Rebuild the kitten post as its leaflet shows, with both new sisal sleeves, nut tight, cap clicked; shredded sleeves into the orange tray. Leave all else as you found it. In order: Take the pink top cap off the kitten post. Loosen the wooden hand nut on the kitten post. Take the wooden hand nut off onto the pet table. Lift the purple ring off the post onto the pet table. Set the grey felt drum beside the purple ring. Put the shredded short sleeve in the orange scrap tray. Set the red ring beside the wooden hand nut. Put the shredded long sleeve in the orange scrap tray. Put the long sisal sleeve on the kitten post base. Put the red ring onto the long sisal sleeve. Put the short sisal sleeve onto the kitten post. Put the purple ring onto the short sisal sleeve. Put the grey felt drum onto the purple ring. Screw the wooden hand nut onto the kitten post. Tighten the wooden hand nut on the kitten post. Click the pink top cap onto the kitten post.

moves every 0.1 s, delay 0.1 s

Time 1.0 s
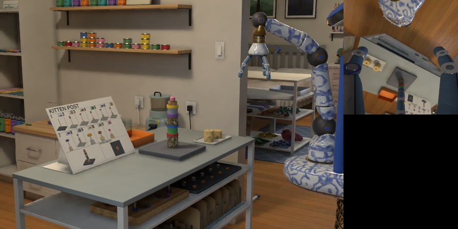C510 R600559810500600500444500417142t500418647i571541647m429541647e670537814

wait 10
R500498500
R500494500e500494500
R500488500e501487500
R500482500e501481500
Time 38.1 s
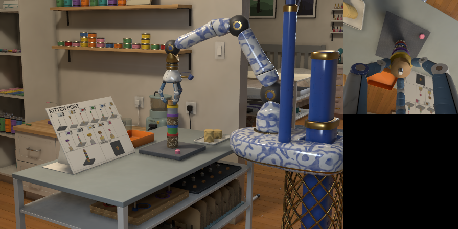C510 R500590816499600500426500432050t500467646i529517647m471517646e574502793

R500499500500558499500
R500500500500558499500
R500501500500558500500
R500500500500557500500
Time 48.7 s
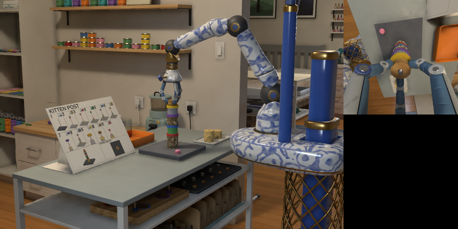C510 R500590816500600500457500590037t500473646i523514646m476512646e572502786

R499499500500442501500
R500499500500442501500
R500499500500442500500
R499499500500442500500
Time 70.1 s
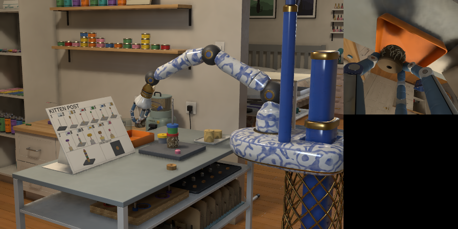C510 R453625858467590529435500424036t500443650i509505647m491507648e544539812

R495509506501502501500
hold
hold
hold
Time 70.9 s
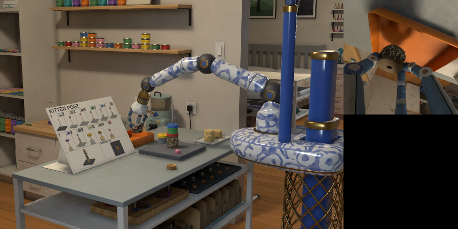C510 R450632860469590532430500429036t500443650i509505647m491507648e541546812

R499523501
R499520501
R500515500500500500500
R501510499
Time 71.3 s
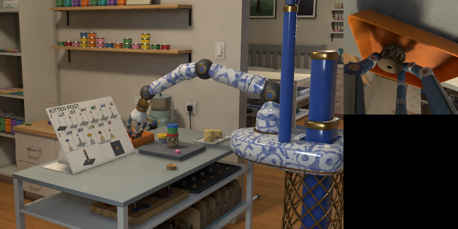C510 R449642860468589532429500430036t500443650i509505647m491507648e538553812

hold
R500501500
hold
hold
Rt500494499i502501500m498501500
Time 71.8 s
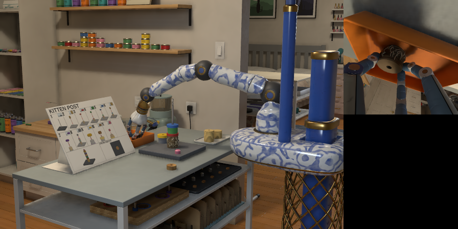C510 R449643860468589532429500430036t500443650i509505647m491507648e538553812

hold
hold
Rt500494499m498501500
Rt500495499i502501500m498500500
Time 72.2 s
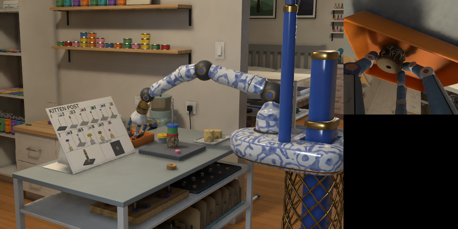C510 R449643860468589532429500430043t500437649i510506647m489508648e538554812

Rt500495499m498500500
Rt500495499m498500500
Rt500495499i502501500
Rt500496499
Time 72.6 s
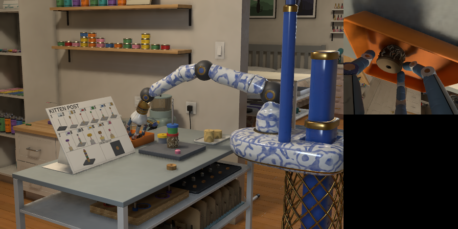C510 R449643860468589532429500430050t500431647i512507647m487508648e538553812

Rt500497500
Rt500498500
Rt500498500
R500499500t500497500
R497492497
R495483495t500497500
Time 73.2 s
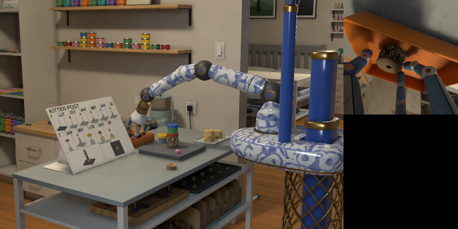C510 R449643860468589532429500430054t500426647i513508647m486508648e538553812

R498472495t500497499
R505464496500499500500t500497499
R520464491500497500500
R535471485500496499500
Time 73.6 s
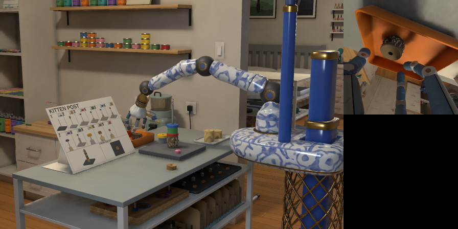C510 R450630857467589532430500429056t500422646i513508647m486508648e542541810

R544478481500495499500
R547482479499494499500
R549483479499494499500
R549483479500494499500
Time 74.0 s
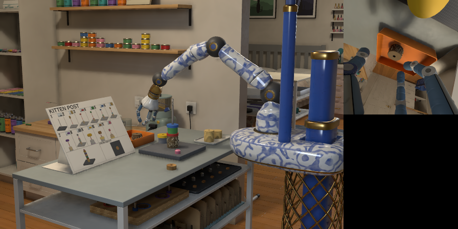C510 R469621849465589529436500423057t500422646i513508647m486508648e557518805

R548484479500494499500
R548484479499495499500
R548484479499495498500
R548484479499494498500
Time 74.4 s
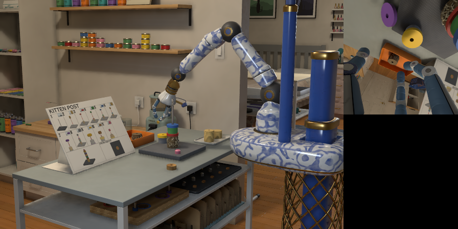C510 R489613840462589526442500418057t500422646i513508647m486508648e574504799

R548485477499493499500
R547488475499493499500
R542495469500493499500
R535504463500492499500
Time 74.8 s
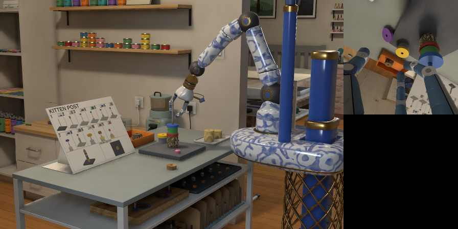C510 R509607830460589523450500413057t500422646i513508647m486508648e591495792

R523516459499491499500
R509525458499491499500
R497529463499492499500
R491529469499494499500
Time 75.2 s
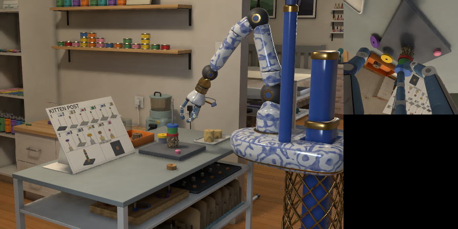C510 R517615812458589517462500408057t500422646i513508647m486508648e590495786

R490526475499496499500
R491520481500497500500
R494512488
R497504495500499500500
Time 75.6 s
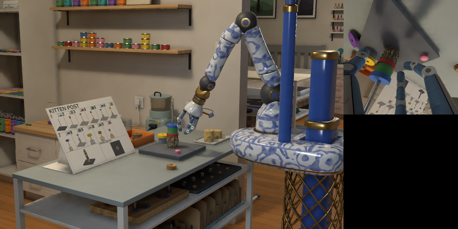C510 R513625803458589515467500406057t500422646i513508647m486508648e578499778

hold
hold
hold
R494504502
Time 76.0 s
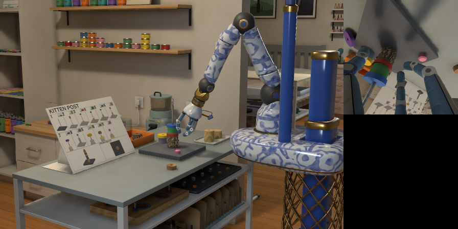C510 R513625802458590514468500405057t500422646i513508647m486508648e578499778

R487507505
R482508507
R480507508
R479506508
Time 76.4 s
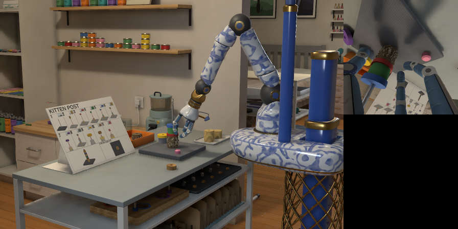C510 R507628804458590514468500405057t500422646i513508647m486508648e571502781

R480504508
R485502508
R491500509500500501500
hold
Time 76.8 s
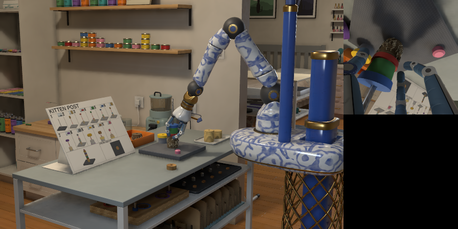C510 R499630808458590514468500405057t500422646i513508647m486508648e567505786

hold
R500499500
hold
Rt500505501i498499500m502499500
Rt500507502
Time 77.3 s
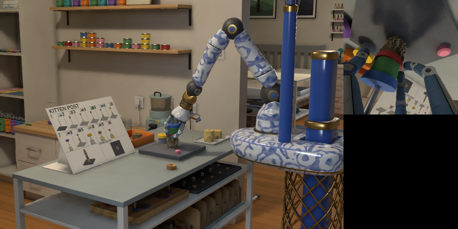C510 R499630809457589514468500405057t500422646i513508647m486508648e567505786

hold
Rt500507501i498499500m502498499
Rt500507501m503498499
Rt500507501i498499500
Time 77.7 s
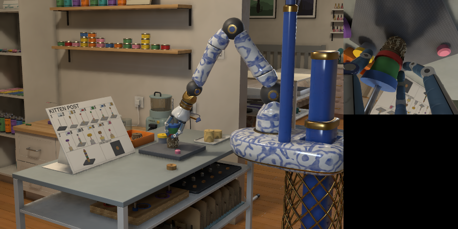C510 R499630809457589514468500405049t500429648i511507647m488507648e567505786

Rt500507501i498499500
Rt500507501m502499500
Rt500507501m502499500
Rt500507500m502498499
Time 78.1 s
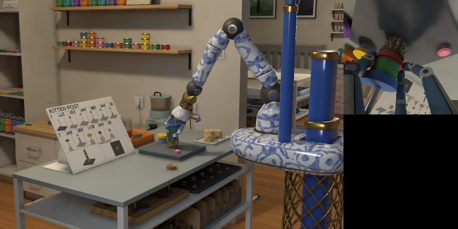C510 R499630809457589514468500405041t500437649i509506647m490506647e567505786

Rt500507500m503497498
R500500500m502496498
Ri499499499m502495498
Rt500506501i499498499
R501495501i498497499m502496499
R501488502
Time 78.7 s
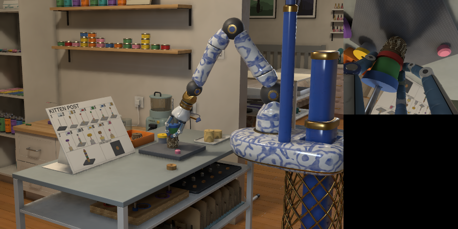C510 R499629809457589514468500405039t500439649i509505647m491507647e568504787

R501479502
R500471501
R500462500i500499499
R500456500m502497499
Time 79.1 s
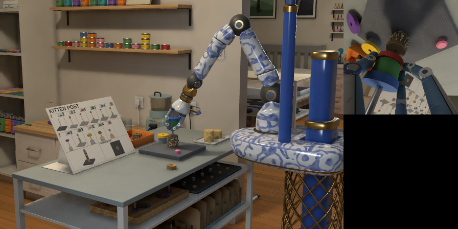C510 R499617809457589514467500405039t500440649i509506647m491507648e579500792

R500453500i501499500
R500453500i501498500
R500452500i500496499m501495498
R500452500i498496498
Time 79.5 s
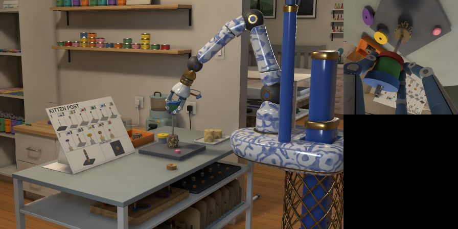C510 R499596809457589514467500405039t500440649i510506647m491508648e593495790

R500453500
R500456497
R500472486500501499500
R498491474500503500500
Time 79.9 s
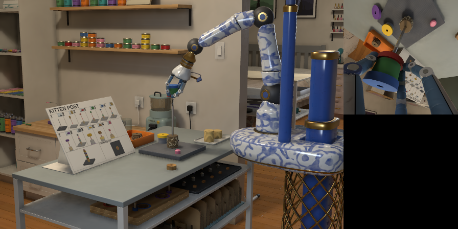C510 R499579807458589514467500406038t500440649i509506647m491507647e600493783

R497509466500504500500
R497521463500504500500
R497526462500504500500
R498526462500504500500
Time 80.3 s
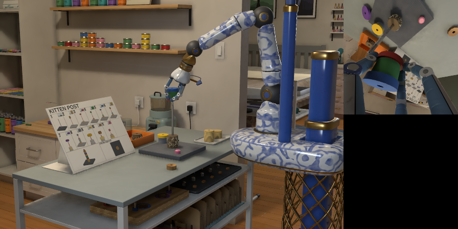C510 R498585793459589517462500408038t500440649i509506647m491507647e598493782

R498527463500504500500
R498528464500505500500
R498529465500505501500
R498530465499504501500
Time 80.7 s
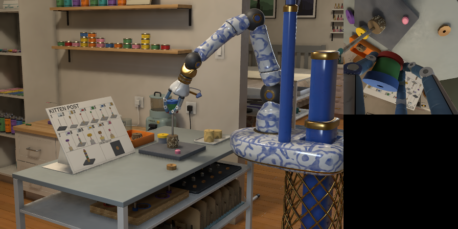C510 R497599776460589521455501411038t500440649i509506647m491507647e586496783

R498531466499504500500
R497532467500504500500
R498532468500504501500
R498532468499505501500
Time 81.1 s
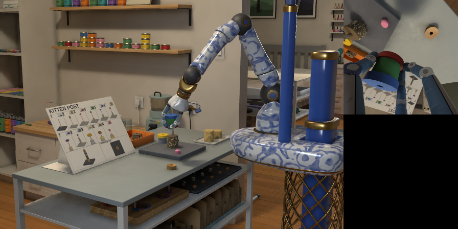C510 R496613761461589523450501414038t500440649i509506647m491507647e572502779

R498533468499505500500
R498534469500504500500
R499533470500504500500
R499530471499503501500
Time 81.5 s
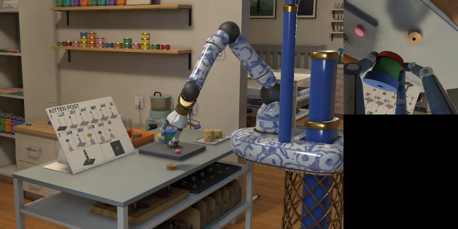C510 R496628748464589526444501417038t500440649i509506647m491507647e558511770

R499523478499503501500
R499516485
R500508492
R500502498500500500500
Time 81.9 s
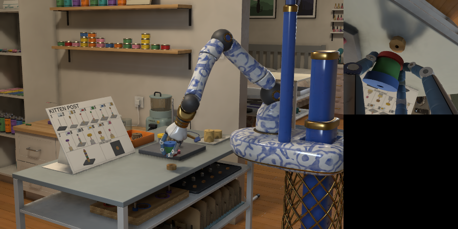C510 R495636740464589526441500419038t500440649i509506647m491507647e553517764

hold
hold
R502507500499500501500
R504515500499500503500
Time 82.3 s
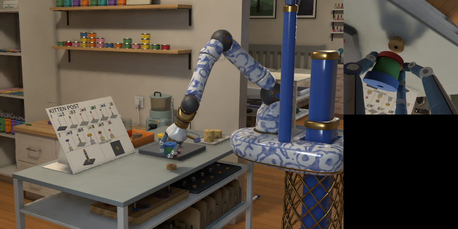C510 R495637741463589526441499419038t500440649i509506647m491507647e552518764

R504520500
R502519500
R501515500
R500510500
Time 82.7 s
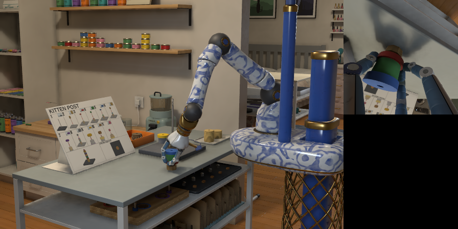C510 R496645741461589526441498419038t500440649i509506647m491507647e550522761

hold
hold
hold
hold
Rt500494499i502501500m498501500
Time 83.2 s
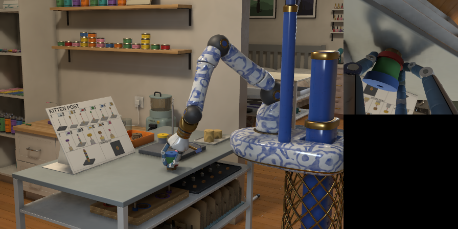C510 R496646740461589526441498419038t500440649i509506647m491507647e549523760

hold
hold
R500500500t500495499i502501500m498501500
Rt500495499m498500500
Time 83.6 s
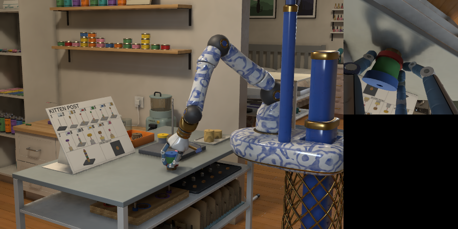C510 R496646740461589526441498419044t500435648i510506647m490508647e549522760

Rt500495499i502501500m498500500
Rt500495499i502501500m498500500
Rt500496499
Rt500497499
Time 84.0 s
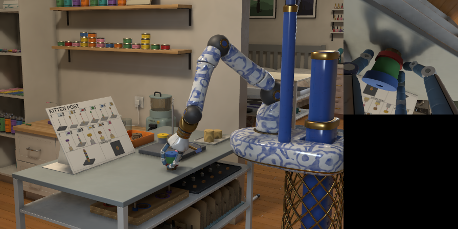C510 R496646740461589526441498419050t500429647i512507646m488508647e549523760

Rt500497499
Rt500498500m500500499
Rt500499500
R501499499t500499500
R504497493t500499500
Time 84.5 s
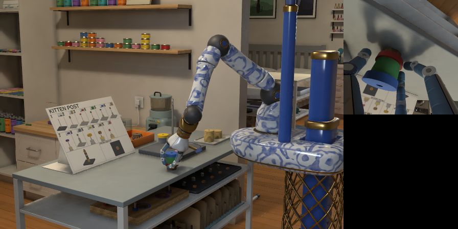C510 R496646740461589526441498419054t500425646i513508646m487508646e549522760

R509494486e503497497
R519488482t500499500e509492496
R526480484t500498500e516484496
R521468495500501500500e522476505
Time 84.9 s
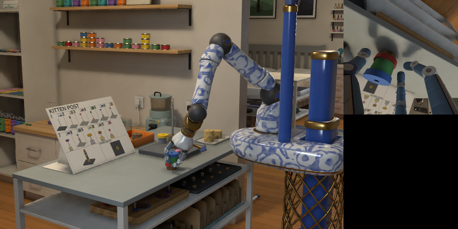C510 R504641734461589525441498419055t500423646i513508646m487508646e553519758

R511460511500502499500t500498500
R504468531500502499500
R501481546501503499500
R499492554501503499500
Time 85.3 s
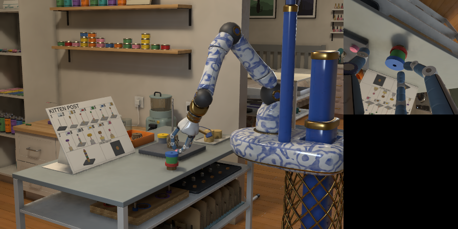C510 R507628742462589526440497420057t500421646i513508646m487508646e561510764

R499497555500502499500
R500500555500502499500
R500502555501503499500
R500503554
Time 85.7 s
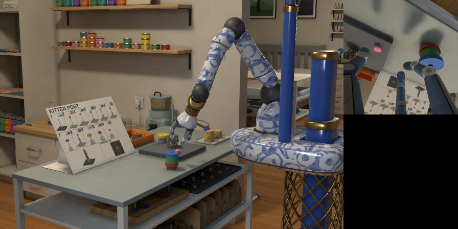C510 R507627769464589528436499423057t500421646i513508646m487508646e568504776

R500503554500502499500
R500502552500502499500
R500502548501502499500
R500502537
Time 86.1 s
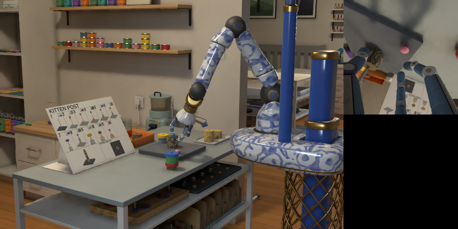C510 R506629791466590529434500425057t500421646i513508646m487508646e570503784

R500501526500501500500
R500500513500501500500
R500500504
R500500500
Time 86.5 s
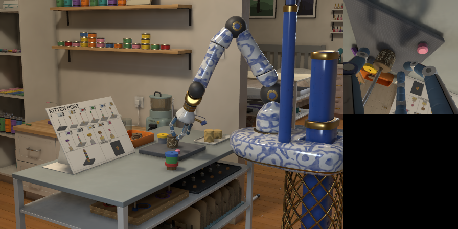C510 R507629798467590529434500425057t500421646i513508646m487508646e570503786

hold
R500500501
R495504505
R490507510
R485509514
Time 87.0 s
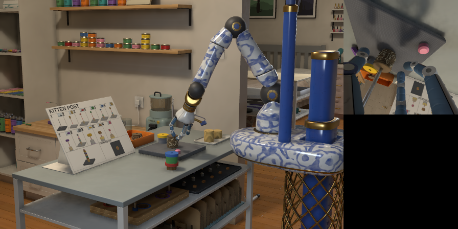C510 R505630800467590529434500425057t500421646i513508646m487508646e568505787

R484509516
R483507517
R484504516
R491501514
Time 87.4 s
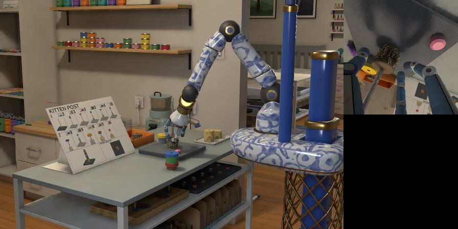C510 R498634807467590529434500425057t500421646i513508646m487508646e562509791

R498500512
hold
R500500502
hold
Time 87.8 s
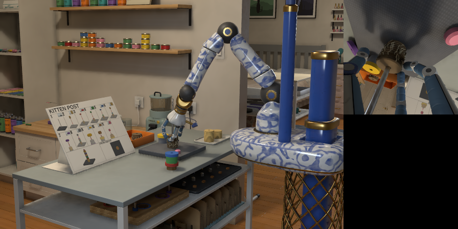C510 R497634810467590529434500425057t500421646i513508646m487508646e562509793

hold
Rt500503500i498499500m501499500
Rt500507502
hold
Rt500507502i498499500m501499500
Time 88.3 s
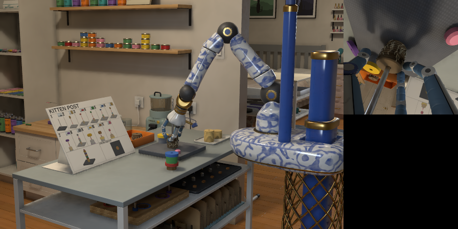C510 R497634810467590529434500425051t500427648i512507647m488507646e562509793

Rt500507501m501499500
Rt500507501i498499500m502499500
Rt500507501
Rt500507501i498499500m502499500
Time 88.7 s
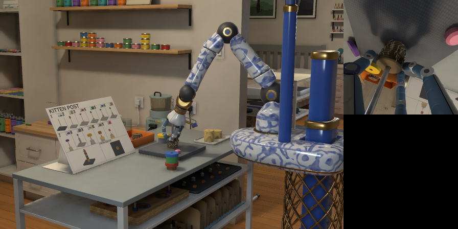C510 R497634810467590529434500425043t500435649i510506647m489506646e562509793

Rt500507501
Rt500507501i499499500m502499500
Rt500507501
Rt500507500i499498499
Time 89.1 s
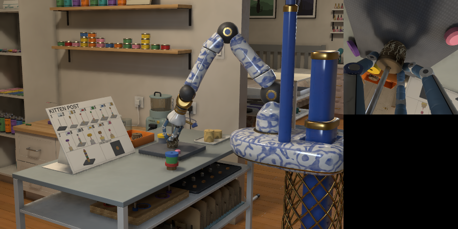C510 R497634811467590529434500425038t500441650i509506647m491506647e562509793

R500498500t500507500i498497499
R500494501i499496499m501498500
R501487501
R501476501m500496500
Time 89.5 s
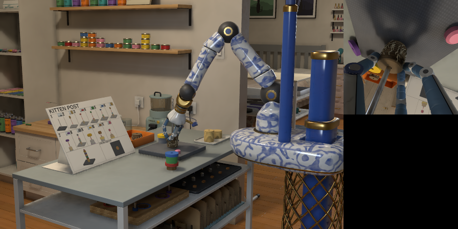C510 R497632811467590529433500425037t500443650i510506647m491506647e563509793

R501467500
R501458500
R500452500
R500449500
